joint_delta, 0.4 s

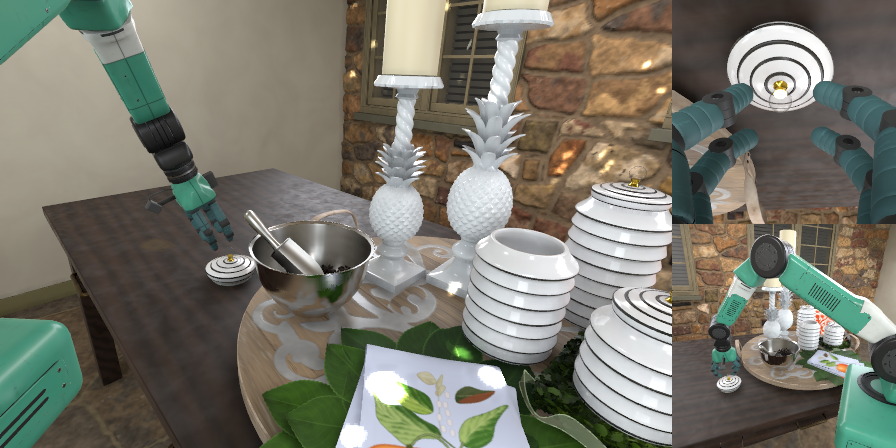R joints -2 53 92 -36 28 -5, 651 -48 109, 22 -27 -94, 78 63 0, 40, tips 18 -28 146, 18 28 147, -18 28 147, -18 -28 147. Torso joints 818. Camera -94 -330 449, 93 2 -37, 4 -100 3

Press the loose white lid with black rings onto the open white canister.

R518527468508498474501t500500501i500500500m500500500r500500500
